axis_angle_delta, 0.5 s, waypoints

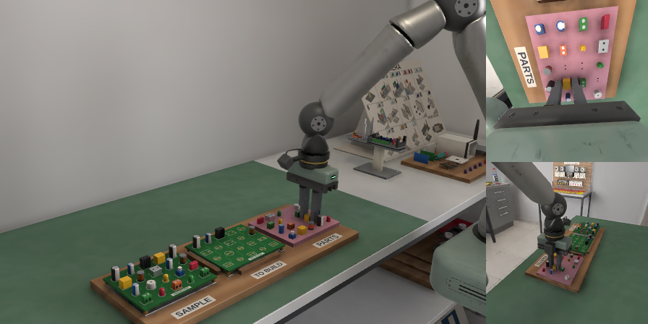R 384 299 894, 0 0 -100, 100 0 0, 20. Camera -306 1200 1397, 67 -67 -32, -70 -72 3

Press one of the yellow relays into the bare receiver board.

position: 0.0 0.0 0.2; rotation: 0.51 0.57 -0.64 0.8; gripper: 0.0
